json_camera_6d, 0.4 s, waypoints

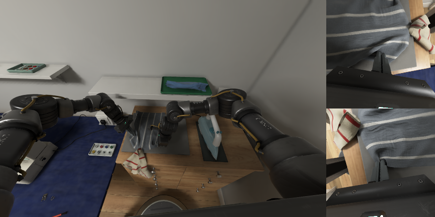R -27 220 680, -28 68 68, -3 -71 70, 2. L -203 170 728, 44 75 49, -39 65 -65, 2. Base. Head -5 45. Camera 1524, 0 -71 -71
{"right": {"position": [-0.027, 0.220, 0.680], "rotation": [-0.960, -0.177, -0.215, -0.027, -0.710, 0.704], "gripper": 0.002}, "left": {"position": [-0.203, 0.170, 0.728], "rotation": [0.814, -0.094, -0.574, -0.385, 0.652, -0.653], "gripper": 0.002}, "base": [0.000, 0.000, 0.000], "head": [-0.087, 0.787]}

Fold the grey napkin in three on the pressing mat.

{"right": {"position": [-0.028, 0.222, 0.680], "rotation": [-0.961, -0.176, -0.214, -0.027, -0.709, 0.704], "gripper": 0.007}, "left": {"position": [-0.202, 0.170, 0.728], "rotation": [0.814, -0.094, -0.573, -0.386, 0.651, -0.654], "gripper": 0.007}, "base": [0.000, 0.000, 0.000], "head": [-0.087, 0.787]}
